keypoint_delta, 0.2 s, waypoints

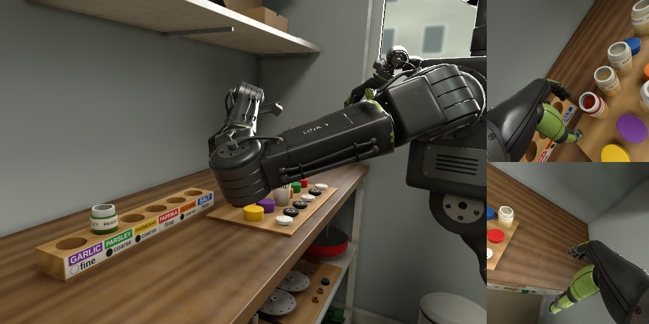R 427 78 1246, 1 100 0, -70 0 71, 96, tips 15 -12 123, 21 106 124, 4 106 125, -13 107 122, -28 104 102. L -33 213 904, 0 100 0, 52 0 -85, 69, tips 15 -5 125, 23 -89 126, 7 -89 126, -10 -40 66, -22 -39 59. Base. Camera 333, 0 21 98, 100 -2 0

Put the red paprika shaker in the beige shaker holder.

R500500500 L522498522503500497498500504t500501500i500500500m500499500r500500500l500500500 B500500500
